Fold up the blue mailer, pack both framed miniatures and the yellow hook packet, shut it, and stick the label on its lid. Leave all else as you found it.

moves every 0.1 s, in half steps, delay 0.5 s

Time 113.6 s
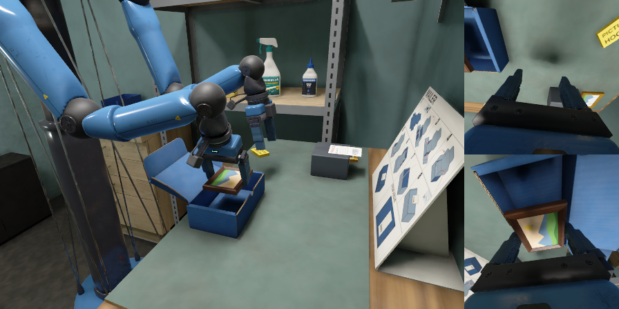C522 R492584411512594532408499538089e408540412 L522580456517598490551500586074e445546500

R498556496496500491500
R497540498499500494500
R494528501499500497500 L500498500
R493520503
R496518502503500507500
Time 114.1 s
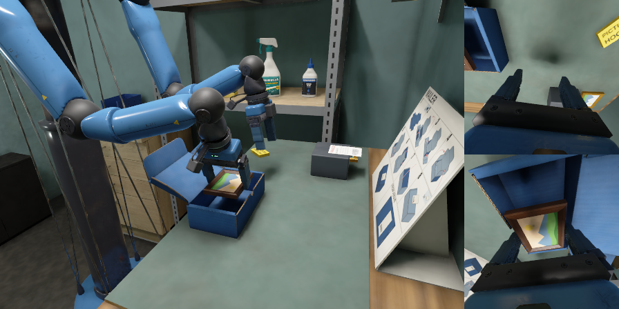C522 R492589410515594531408502538089e407540412 L522580456517598490551500586074e445546500

R499520502504500512500
R500524500504500509500
R498526499
R498516499
hold
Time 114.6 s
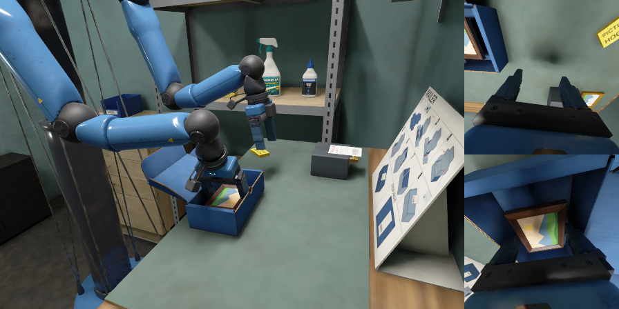C522 R491598410518594530408505538089e403542413 L522579456517598490551500586074e445546500

hold
hold
hold
R500500500500500500510
hold
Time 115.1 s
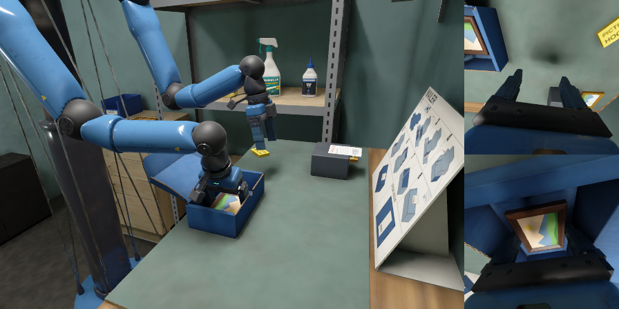C522 R491604410512594532407499538089e407540411 L522580456517598490551500586074e445546500

hold
hold
hold
R499500502500500500497
hold
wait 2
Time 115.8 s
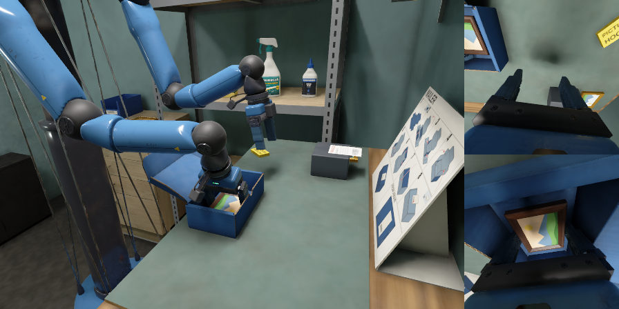C522 R491604410512594532407499538089e407540411 L522579456517598490551500586074e445546500

hold
hold
R500484500
R500470500
R500478500
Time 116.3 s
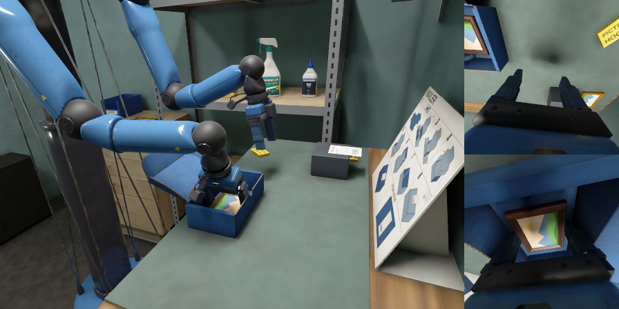C522 R491604410512594532407499538090e407540411 L522579456517598490551500586074e445546500

hold
R500498500
hold
hold
R500508500500500500497
R500514500500500500497
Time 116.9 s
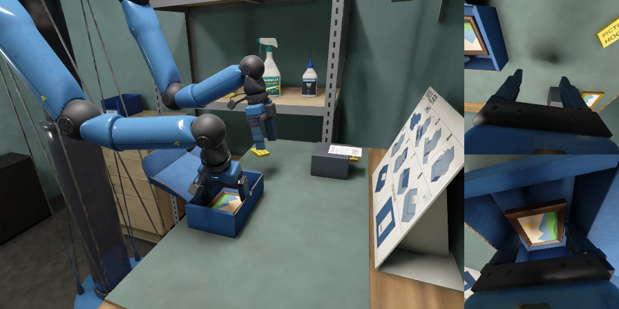C522 R491600410512594532407499538090e406540412 L522579456517598490551500586074e445546500

R500518500
R500516500
R497514501500500500508
hold
hold
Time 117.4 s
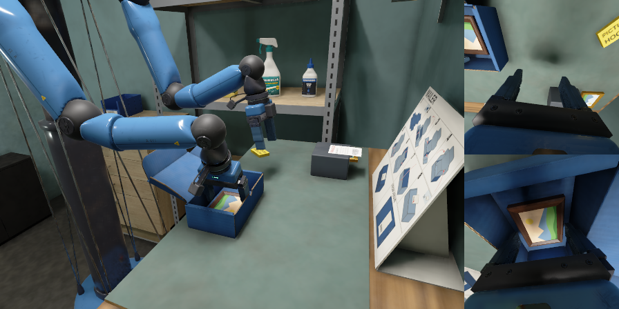C522 R491601410512594532407499538090e407540412 L522579456517598490551500586074e445546500

hold
hold
hold
hold
hold
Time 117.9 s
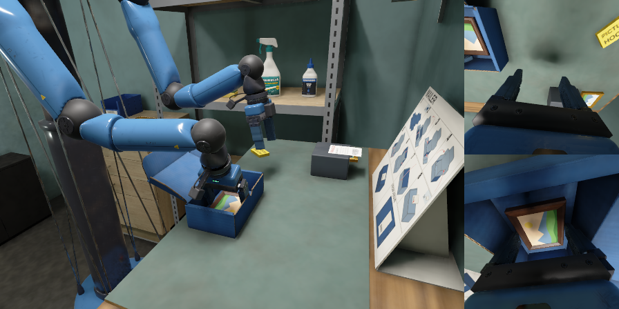C522 R491603410513594532407500538090e407540411 L521579457517598490551500586074e445546500

hold
R497506501499500502510
R497506501499500502503
hold
hold
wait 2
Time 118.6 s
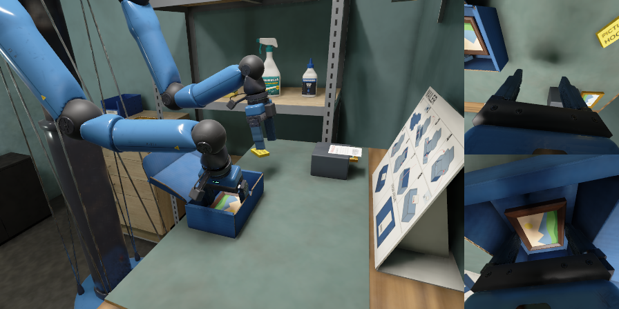C522 R491603410513594532407500538090e407540411 L521579456517598490551500586074e445546500

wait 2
R499488502
R500474500
R500466500
R500468500
R500480500
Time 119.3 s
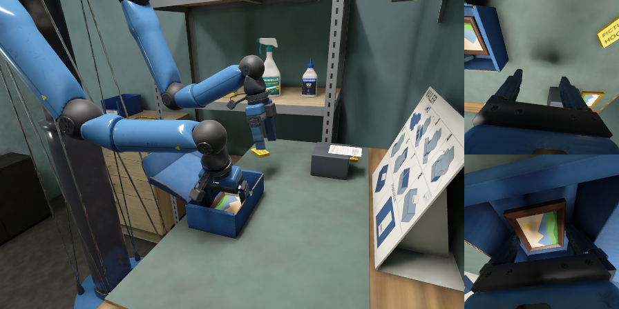C522 R491604410512594532407499538092e407540412 L522579456517598490551500586074e445546500

R500492500
hold
hold
hold
R499508502
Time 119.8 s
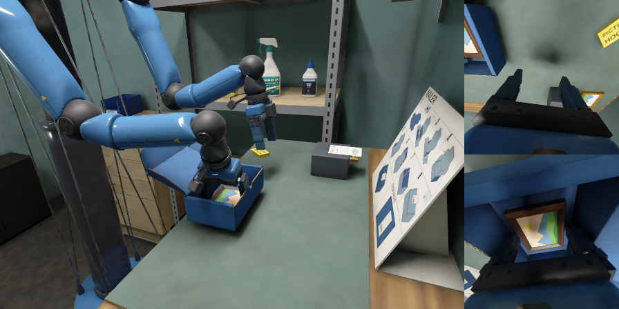C522 R491598410512594532407499538092e406540412 L522579456517598490551500586074e445546500

R499516502 L496502495497500505495
R498520499 L478508470480496521500
R500520500 L462516444462490535500
R500520500 L457520433456488541500
R500518500 L460524435460490539495
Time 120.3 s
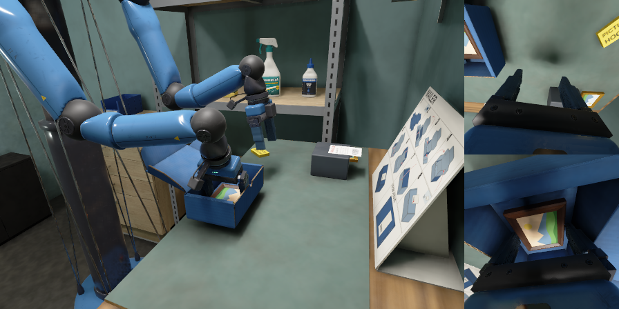C522 R491597410512594532407499538092e406540412 L522579456517598490551500586074e445546500

R500510500 L470530446474494524495
L479536459490498508495
L489530477497500501495
L497520493500500500495
L500516500500500500495
